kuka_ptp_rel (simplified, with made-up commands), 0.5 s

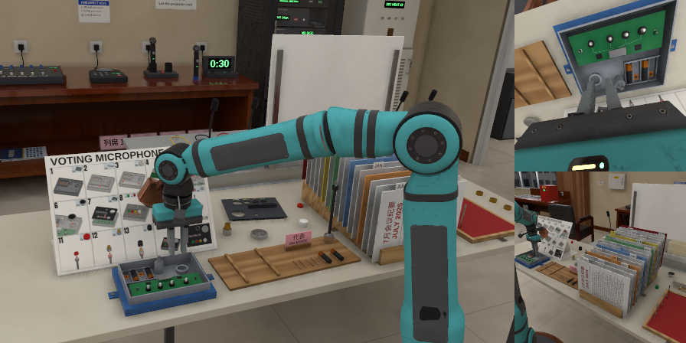R joints -65 5 106 0 69 46, 323 566 88, 0 -1 -100, -34 94 -1, 18. Base. Camera -784 507 737, 92 -10 -37, -9 -99 7

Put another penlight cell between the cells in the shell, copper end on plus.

PTP_REL {A1 9.01, A2 -8.81, A3 9.45, A4 -2.04, A5 0.56, A6 -9.03}
GRIP(23.0)
